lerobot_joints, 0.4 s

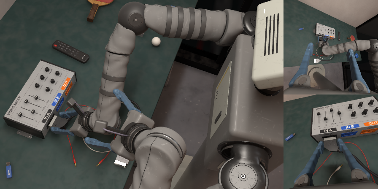R joints 98 -7 -135 92 -156 79 109, 610 41 47, 74 -10 -66, -14 -99 0, 49. L joints 73 55 -24 143 -126 114 35, 400 159 433, 57 -49 -66, -29 -87 39, 124. Camera 295 514 1201, 3 -50 -86, -97 -21 8
{"right_j1.pos": 98.2, "right_j2.pos": -7.4, "right_j3.pos": -134.7, "right_j4.pos": 91.5, "right_j5.pos": -155.8, "right_j6.pos": 79.3, "right_j7.pos": 108.6, "right_grip.pos": 40, "left_j1.pos": 73.1, "left_j2.pos": 55.0, "left_j3.pos": -23.8, "left_j4.pos": 142.5, "left_j5.pos": -125.6, "left_j6.pos": 114.5, "left_j7.pos": 34.6, "left_grip.pos": 100}

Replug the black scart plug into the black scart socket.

{"right_j1.pos": 97.8, "right_j2.pos": -7.1, "right_j3.pos": -134.5, "right_j4.pos": 90.2, "right_j5.pos": -155.4, "right_j6.pos": 78.4, "right_j7.pos": 107.8, "right_grip.pos": 32, "left_j1.pos": 73.1, "left_j2.pos": 55.0, "left_j3.pos": -23.8, "left_j4.pos": 142.5, "left_j5.pos": -125.6, "left_j6.pos": 114.4, "left_j7.pos": 34.6, "left_grip.pos": 100}
